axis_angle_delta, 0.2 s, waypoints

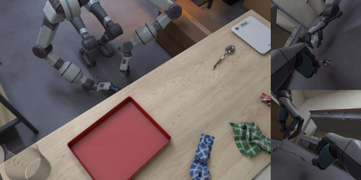R 521 -83 92, 55 57 -61, 54 31 78, 21, tips 22 39 152, 30 79 154, 6 83 154. L 449 66 119, 32 10 -94, -51 85 -8, 0, tips 15 -49 150, 31 -56 153, 6 -64 155. Base. Camera 1401 -523 1790, -41 29 -87, 58 82 0

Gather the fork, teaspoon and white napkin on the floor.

right rotation: -0.49 0.72 0.49 0.1; gripper: 3.0; thumb: -0.1 -0.6 0.1; index: 0.0 0.3 0.1; middle: 0.0 0.2 0.1
left position: 0.0 0.2 -0.4; rotation: -0.65 0.76 0.07 6.7; thumb: 0.0 -0.2 -0.1; index: 0.1 -0.5 0.2; middle: 0.0 0.2 -0.1
base: 0.0 0.0 0.0
